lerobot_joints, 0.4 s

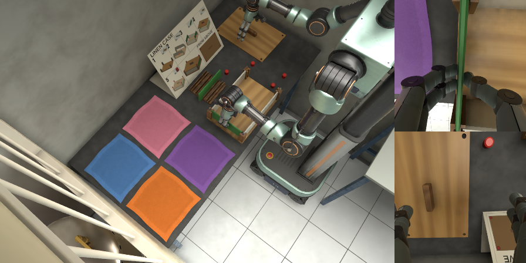R joints 34 -13 62 -11 -96 -84, 585 -123 963, 0 0 -100, 0 100 0, 126, tips 0 -75 146, 12 74 147, -12 74 147. L joints -8 19 103 15 -95 93, 378 346 896, 0 7 -100, -2 -100 -7, 2, tips 0 10 145, 12 -9 146, -12 -9 146. Torso joints 889. Base. Camera 62 920 2368, 25 -28 -93, -79 -62 -2
{"right_j1.pos": 33.8, "right_j2.pos": -13.3, "right_j3.pos": 61.5, "right_j4.pos": -11.1, "right_j5.pos": -96.0, "right_j6.pos": -83.7, "right_grip.pos": 100, "right_thumb_x.pos": 0.0, "right_thumb_y.pos": -74.9, "right_thumb_z.pos": 145.6, "right_index_x.pos": 11.5, "right_index_y.pos": 73.6, "right_index_z.pos": 146.7, "right_middle_x.pos": -11.5, "right_middle_y.pos": 73.6, "right_middle_z.pos": 146.7, "left_j1.pos": -7.6, "left_j2.pos": 19.1, "left_j3.pos": 103.0, "left_j4.pos": 15.0, "left_j5.pos": -95.0, "left_j6.pos": 92.6, "left_grip.pos": 1, "left_thumb_x.pos": 0.0, "left_thumb_y.pos": 10.2, "left_thumb_z.pos": 144.7, "left_index_x.pos": 11.5, "left_index_y.pos": -8.8, "left_index_z.pos": 146.0, "left_middle_x.pos": -11.5, "left_middle_y.pos": -8.6, "left_middle_z.pos": 146.4, "t1.pos": 888.6, "forward.pos": 0.0, "left.pos": 0.0, "turn_left.pos": 0.0}

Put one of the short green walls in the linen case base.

{"right_j1.pos": 33.8, "right_j2.pos": -13.3, "right_j3.pos": 61.5, "right_j4.pos": -11.1, "right_j5.pos": -95.9, "right_j6.pos": -83.7, "right_grip.pos": 100, "right_thumb_x.pos": 0.0, "right_thumb_y.pos": -74.9, "right_thumb_z.pos": 145.6, "right_index_x.pos": 11.5, "right_index_y.pos": 73.6, "right_index_z.pos": 146.8, "right_middle_x.pos": -11.5, "right_middle_y.pos": 73.6, "right_middle_z.pos": 146.8, "left_j1.pos": -7.5, "left_j2.pos": 18.4, "left_j3.pos": 101.4, "left_j4.pos": 14.3, "left_j5.pos": -93.4, "left_j6.pos": 92.1, "left_grip.pos": 0, "left_thumb_x.pos": 0.0, "left_thumb_y.pos": -12.9, "left_thumb_z.pos": 131.7, "left_index_x.pos": 11.5, "left_index_y.pos": 10.1, "left_index_z.pos": 136.9, "left_middle_x.pos": -11.5, "left_middle_y.pos": 11.3, "left_middle_z.pos": 136.4, "t1.pos": 888.7, "forward.pos": 0.0, "left.pos": 0.0, "turn_left.pos": 0.0}
